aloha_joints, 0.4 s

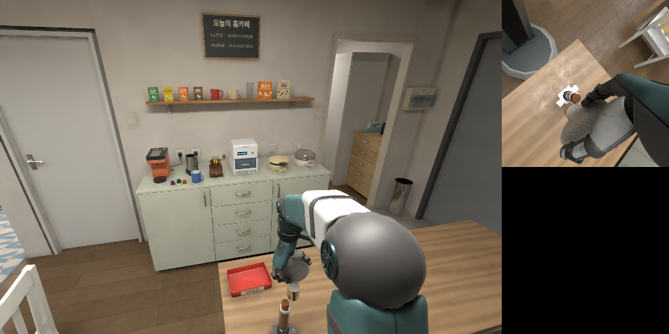R joints 9 15 105 60 -104, 490 -109 288, 5 -60 -80, -6 80 -60, 74, tips 15 5 125, 21 86 126, 4 102 125. Torso joints 748. Base. Camera 30 152 856, 90 -21 -39, -23 -97 0
[0.166, 0.258, 1.840, 1.041, -1.809, 0.77, 0.015, 0.005, 0.125, 0.021, 0.086, 0.126, 0.004, 0.102, 0.125, 0.748, 0.000, 0.000, 0.000]

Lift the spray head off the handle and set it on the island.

[0.272, 0.483, 1.720, 0.931, -1.396, 0.66, 0.014, 0.011, 0.125, 0.021, 0.088, 0.126, 0.004, 0.089, 0.125, 0.748, 0.000, 0.000, 0.000]
